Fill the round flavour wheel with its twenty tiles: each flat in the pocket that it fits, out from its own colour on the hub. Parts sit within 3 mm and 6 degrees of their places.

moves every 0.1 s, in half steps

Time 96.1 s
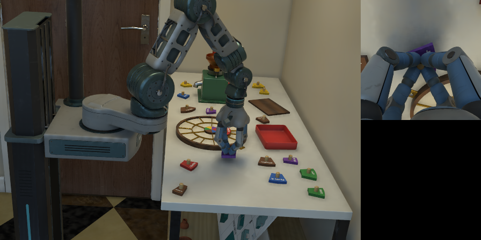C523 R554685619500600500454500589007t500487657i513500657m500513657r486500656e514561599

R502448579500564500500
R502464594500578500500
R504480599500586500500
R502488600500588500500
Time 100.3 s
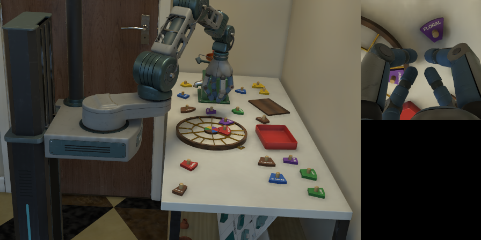C523 R547674715500600500596500529023t500479658i521500658m500521657r479500658e514573659

R477540568500478500500
R487542538500486500500
R495538518
R499526504502498499500
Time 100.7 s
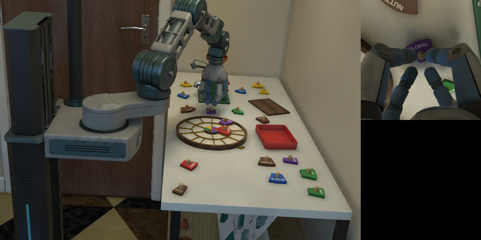C523 R544681722500600499593500538023t500479658i521500658m500521657r479500658e514580668

R500518500
hold
hold
hold
hold
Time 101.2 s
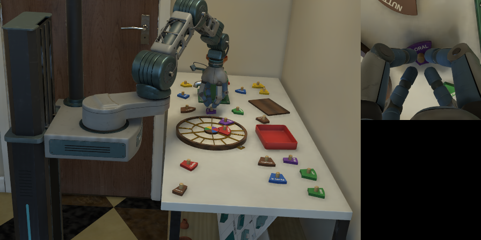C523 R544684722500600500593500538023t500479658i521500658m500521657r479500658e514581669

hold
R500512500t500506500i494500500m500496501r506500500
R500524500
R501526502t500506500i494500500m500495500r506500500
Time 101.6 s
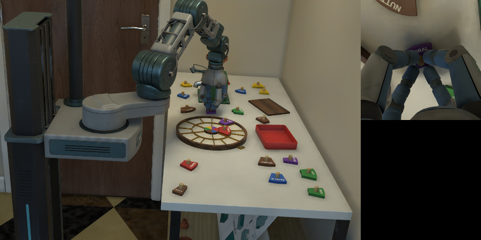C523 R544687723500600500593500538015t500484658i517500658m500518658r484500658e514582669

R500518500t500506500i494500500m500494500r506500500
R500508500t500506500i494500500m500494500r506500500
Ri499500499m500494499r501500499
Rt500505497i492500496m500493496r508500496
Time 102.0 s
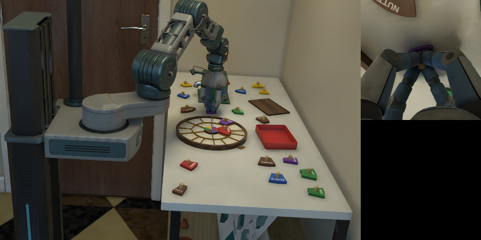C523 R544688723500600500593500538008t500488659i515500659m500515659r486500659e515583670

R499502498t500509494i485500491m500486492r515500491
R499488498500502500500t500512492i480500488m500481488r520500488
R500470494500508500500
R502448479500528500500i481500489
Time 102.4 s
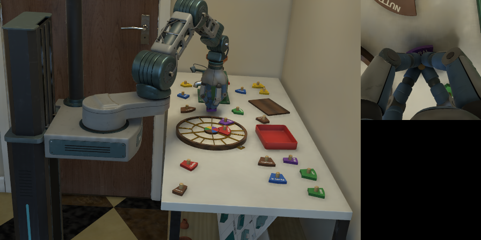C523 R544684722500600500594500534006t500489657i513500657m500514657r488500657e514582669

R503438461500550500500
R504446444500572500500
R504464434500586500500
R506480427500592500500
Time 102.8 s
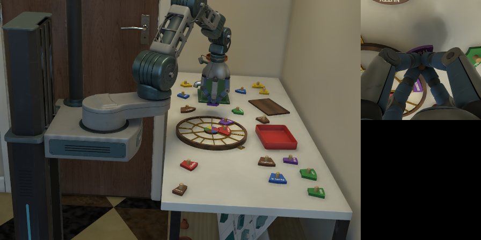C523 R545675710501600501598500481006t500489657i513500657m500514657r488500657e512572659

R506488427498594501500
R505494427499596503500e500476452
R503498430501596502500e500478452
R505502427500596500500
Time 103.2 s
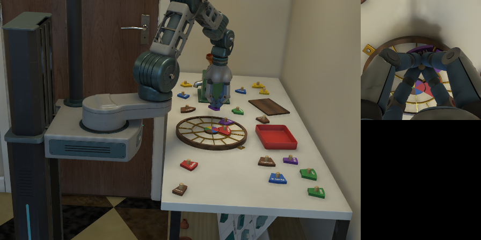C523 R546674695500600501564500423006t500489657i513500657m500514657r488500657e512566649

R505506429500594500500
R504514434498588501500
R505522442498576501500
R503528457498556501500
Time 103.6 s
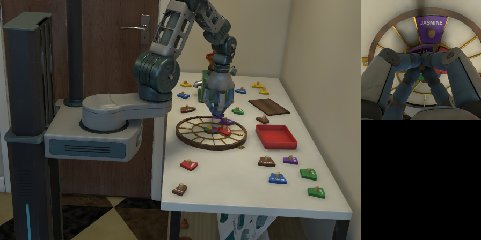C523 R547677682500600500510500401006t500489657i513500657m500514657r488500657e511563643

R500530475500534500500
R500526487500516500500
R501518496
R500510500
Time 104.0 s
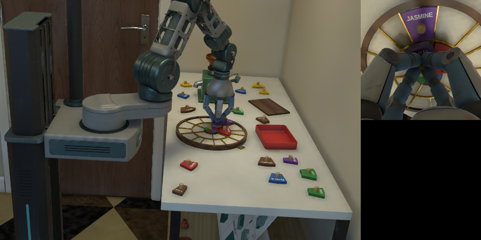C523 R547682679500600500499500400006t500489657i513500657m500514657r488500657e513564643

hold
R500500500500500500500
hold
hold
R500504500
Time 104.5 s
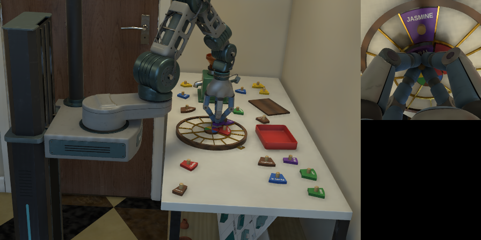C523 R547682680500600500499500400006t500489657i513500657m500514657r488500657e513564644

R501508502500502500500
R501512502
R503514501
R500512500
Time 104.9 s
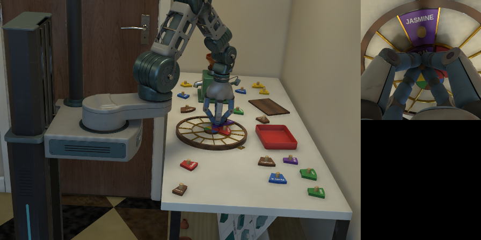C523 R547685680500600500498500400006t500489657i513500657m500514657r488500657e515565645

R500508500
R500504500
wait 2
R500500500t500506497i491500495m500490495r509500495
Rt500499500i501500500m500500501r501500500
Rt500498500i502500500m500502500r498500500
Rt500496500i504500500m500504500r496500500
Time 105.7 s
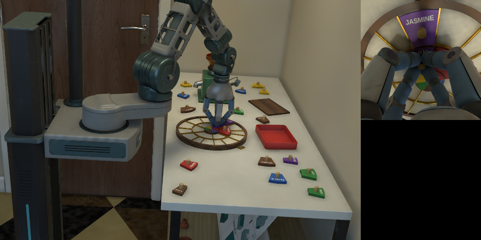C523 R547685680500600500498500400010t500487658i515500658m500515658r486500658e515566646

R500498500t500492499i507500499m500508499r492500499
R500494500t500493500i507500500m500508500r492500500
R501480497i504500500m500504500r495500500
R506466492500502500500m500499500r499500500
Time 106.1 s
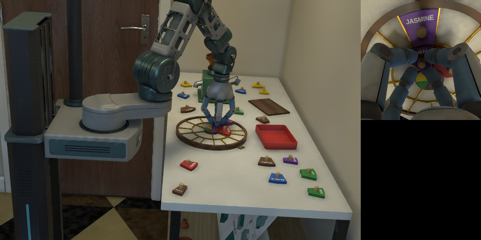C523 R547684680500600500498500400024t500479657i521500657m500523658r479500658e514565645

R524454476500510500500m500498500
R543448457500516500500
R566454437500524500500
R582468422500530500500
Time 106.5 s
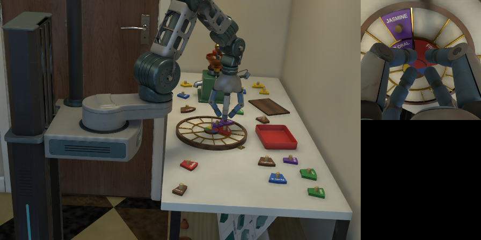C523 R555674672500600500487500401023t500479657i521500657m500521658r479500657e514562636

R592482413498534501500
R593492410498534501500
R591498411500534500500
R591502411500534500500
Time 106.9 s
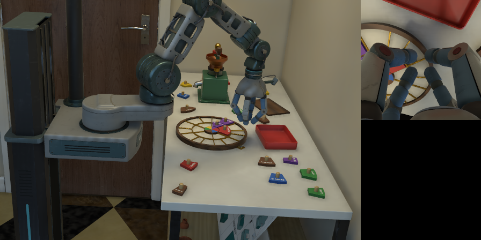C523 R574671653499600500464500407023t500479657i521500657m500521658r479500657e522564627

R591504411499534498500
R590508413499532498500
R590512413499532498500
R587518416499532498500
